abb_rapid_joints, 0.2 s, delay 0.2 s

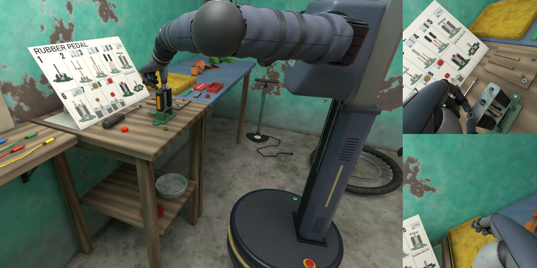R joints 27 52 0 139 35 -90 103, 511 -286 1089, 65 50 -57, 64 -76 7, 96, tips 15 -12 123, 21 106 124, 4 106 125, -13 107 122, -28 104 102. L joints 97 41 -102 101 74 -50 34, 579 103 918, -1 0 -100, -83 56 1, 6, tips 17 -31 106, 18 -59 108, 6 -45 63, -10 -43 56, -22 -42 51. Torso joints 631. Base. Camera 271 870 1190, 16 -86 -48, -98 -20 3
T_ROB_R: MoveAbsJ [27.4,52.4,-0.4,139.4,35.4,-89.9,102.9], vmax, fine, tool0;
T_ROB_R: g_MoveTo 96.0;
T_ROB_R: Set_thumb [14.9,-12.0,123.1];
T_ROB_R: Set_index [21.1,105.7,124.2];
T_ROB_R: Set_middle [3.9,106.3,125.3];
T_ROB_R: Set_ring [-12.5,106.7,121.6];
T_ROB_R: Set_little [-28.2,104.4,102.2];
T_ROB_L: MoveAbsJ [96.5,41.2,-101.6,101.4,74.2,-49.8,33.6], vmax, fine, tool0;
T_ROB_L: g_MoveTo 5.9;
T_ROB_L: Set_thumb [17.3,-31.1,105.8];
T_ROB_L: Set_index [18.2,-59.3,107.6];
T_ROB_L: Set_middle [6.4,-44.6,62.9];
T_ROB_L: Set_ring [-10.4,-43.3,55.5];
T_ROB_L: Set_little [-22.0,-41.8,50.6];
Set_torso [630.9];
Set_base [0.0,0.0,0.0];

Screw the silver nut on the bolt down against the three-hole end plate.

T_ROB_R: MoveAbsJ [27.4,52.4,-0.3,139.4,35.5,-89.8,102.9], vmax, fine, tool0;
T_ROB_L: MoveAbsJ [96.3,33.3,-101.0,105.5,55.9,-76.4,86.4], vmax, fine, tool0;
T_ROB_L: g_MoveTo 5.3;
T_ROB_L: Set_thumb [17.4,-32.1,105.3];
T_ROB_L: Set_index [18.2,-61.1,107.6];
T_ROB_L: Set_middle [6.4,-43.9,73.1];
T_ROB_L: Set_ring [-10.2,-38.9,62.1];
T_ROB_L: Set_little [-21.9,-39.5,55.5];
Set_base [0.2,0.0,0.0];
